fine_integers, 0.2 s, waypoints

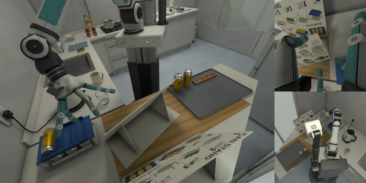R 730 14 303, 24 49 -84, -25 -80 -54, 115, tips 0 -65 147, 113 -37 129, 39 53 147, -39 54 147, -112 -36 130. Camera 942 301 637, -69 -28 -67, -26 96 -13
73037,1445,30336,-25441,4133,-2221,11527,0,-6547,14659,11325,-3672,12880,3857,5276,14668,-3873,5355,14691,-11190,-3607,13017

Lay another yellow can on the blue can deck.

68533,10259,33235,-25398,1662,-1115,11573,0,-6608,14658,11263,-3657,12931,3887,5299,14666,-3903,5380,14689,-11360,-3663,12839
